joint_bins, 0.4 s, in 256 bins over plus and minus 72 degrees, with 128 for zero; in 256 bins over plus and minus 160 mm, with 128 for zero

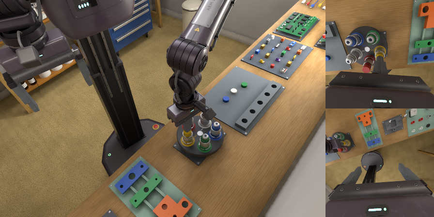R joints -29 136 50 123 -75 38 159, 392 -206 1258, 0 0 -100, 0 -100 0, 110. L joints 84 21 -105 88 -73 -6 158, 468 67 975, 1 0 -100, 3 -100 0, 0. Torso joints 883. Base. Camera 813 -184 1581, -58 29 -76, 55 83 -10

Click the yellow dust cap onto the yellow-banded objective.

129 127 129 130 128 128 129 255 133 131 129 135 124 130 132 0 129 128 128 128
